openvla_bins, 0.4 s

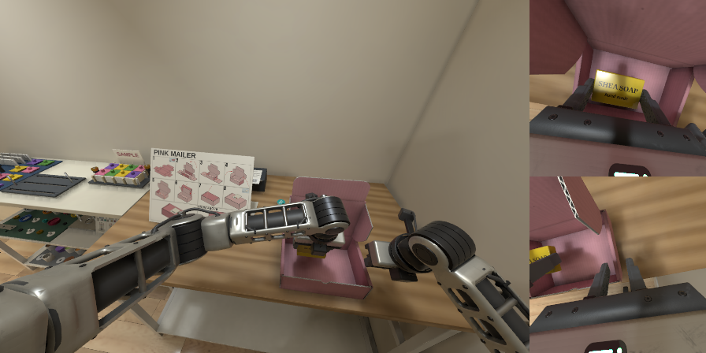R 289 224 456, 5 55 83, 99 8 -11, 30. L 135 202 512, 4 61 79, 99 7 -10, 79. Base. Camera 573, 0 -82 -57

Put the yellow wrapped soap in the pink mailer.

128 128 128 128 128 128 69 128 165 165 128 128 128 160 128 128 128
